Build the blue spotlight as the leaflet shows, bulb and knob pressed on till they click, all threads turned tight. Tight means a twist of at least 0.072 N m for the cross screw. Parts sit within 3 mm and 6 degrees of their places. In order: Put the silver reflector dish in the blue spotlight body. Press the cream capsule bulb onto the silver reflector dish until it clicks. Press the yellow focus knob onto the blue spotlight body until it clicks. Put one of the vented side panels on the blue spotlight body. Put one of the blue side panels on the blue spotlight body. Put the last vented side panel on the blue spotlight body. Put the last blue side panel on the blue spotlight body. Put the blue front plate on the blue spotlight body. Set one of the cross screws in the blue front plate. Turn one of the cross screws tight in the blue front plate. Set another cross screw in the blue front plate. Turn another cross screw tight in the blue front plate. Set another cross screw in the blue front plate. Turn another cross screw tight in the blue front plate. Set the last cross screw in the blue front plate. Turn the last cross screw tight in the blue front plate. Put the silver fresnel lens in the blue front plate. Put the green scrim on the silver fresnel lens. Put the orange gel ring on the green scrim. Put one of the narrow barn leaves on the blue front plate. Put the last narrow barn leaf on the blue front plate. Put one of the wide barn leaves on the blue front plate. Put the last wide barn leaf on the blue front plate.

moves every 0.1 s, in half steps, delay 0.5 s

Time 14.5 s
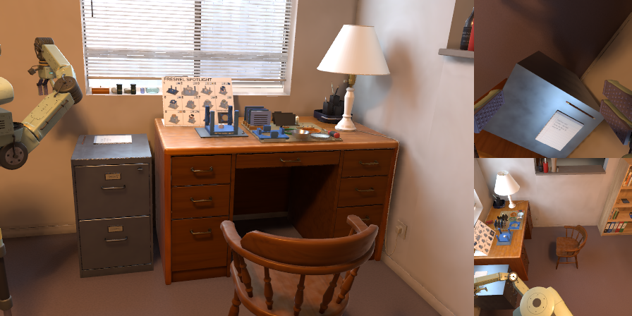C517 R277588757500600500426500567120e327568694

hold
R500496500
R500488500e500488500
R500478500e500476500
R500468500e500466500
R500458500e498460501
R499448498e496456500
R500452500e496456500
R500460500e500460500
R500462500e500460500
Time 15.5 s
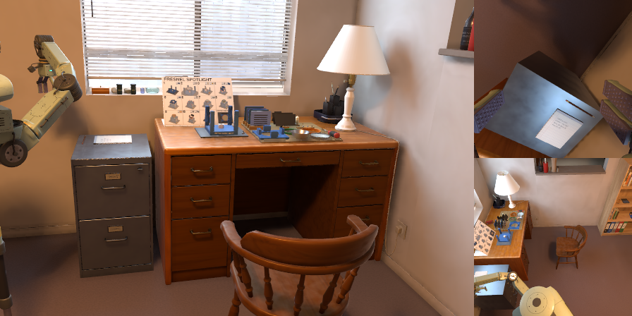C517 R278584757500600500426500567120e327566694

R500460500e500460500
R500462500e500462500
R500460500e500462500
R500462500e500460500
R500460500e500460500
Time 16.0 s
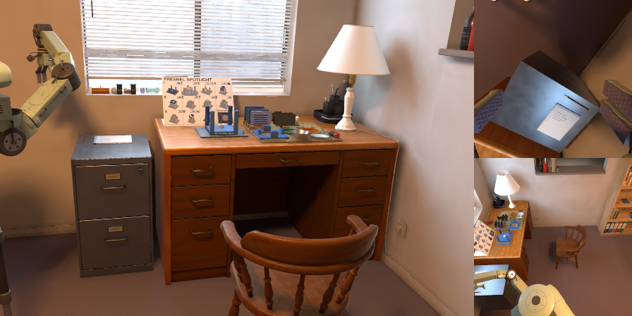C517 R277572757500600500426500567120e326554694

R500462500e501462502
R500462500e501460502
R500460500e500458500
R500460500e500458500
R500458500e500458500
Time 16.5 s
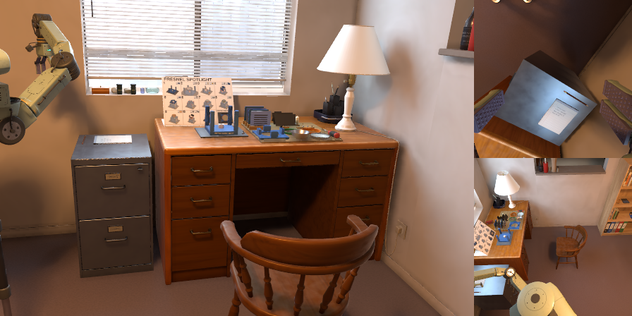C517 R277561757500600500426500567120e326543694

R500458500e500458500
R500458500e500458500
R500464500e503462501
R500472500e507464501
R500486500e506478499
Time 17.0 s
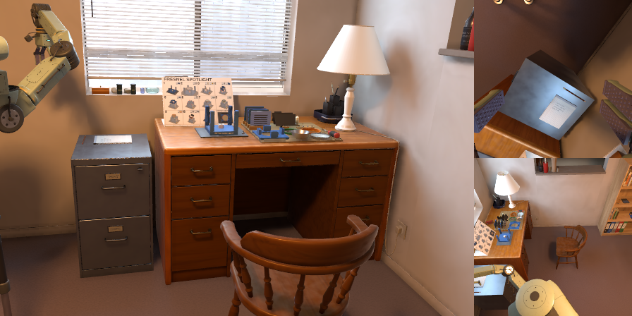C517 R277550757500600500426500567120e326532694

hold
hold
hold
hold
R496516496491502513500
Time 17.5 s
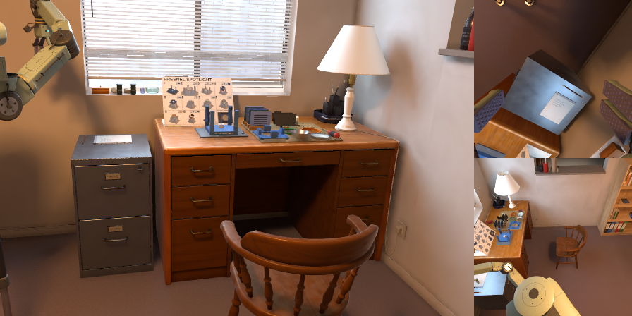C517 R277540757500600500426500567120e327521694

R491536491482504527500
R492548484475504540500
R491548478469506549500
R493538472465506554500
R497526468464506557500
R506512463464508557500
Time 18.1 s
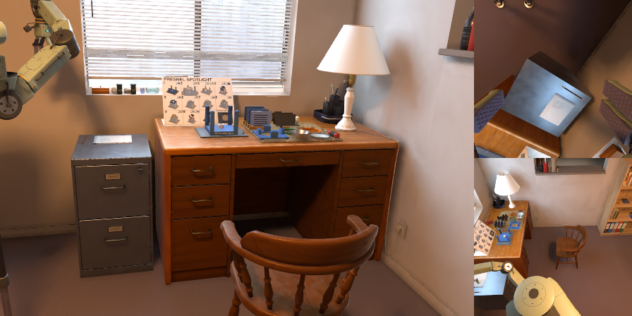C517 R277542756496600497426499568120e328522694

R517500462462508557500
R527488461462506557500
R540480460462504557500e549594473
R557474458460502558500e547598465
R571470455462500557500e542596459
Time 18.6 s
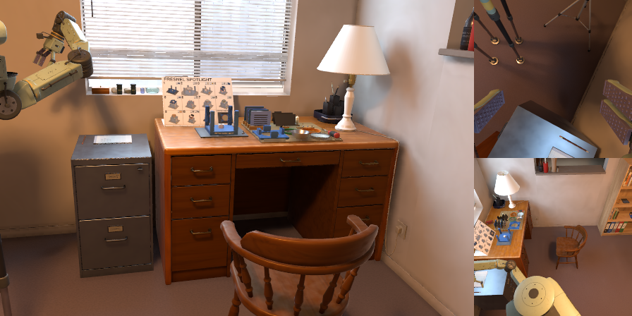C517 R275553750454584472433488573120e342543697

R586472452465496556500e537596450
R594474450469494554500e530590449
R597478448473494549500
R598484446477492543500
R597490444480490539500
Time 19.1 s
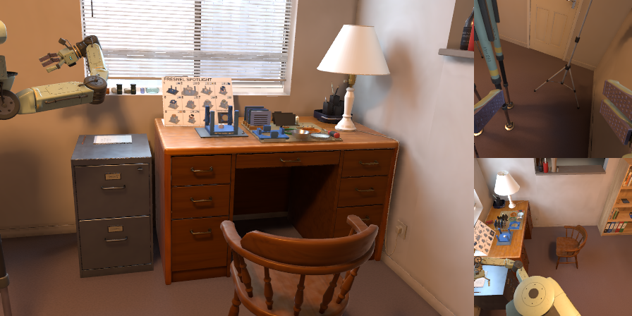C517 R284549739419535453445483582120e357568690

R596498442482488536500e509566446
R594504439487486531500e507558447
R595506436490486530500e502556447
R592512433492486529500e498556447
R587516429495486525500e497550445
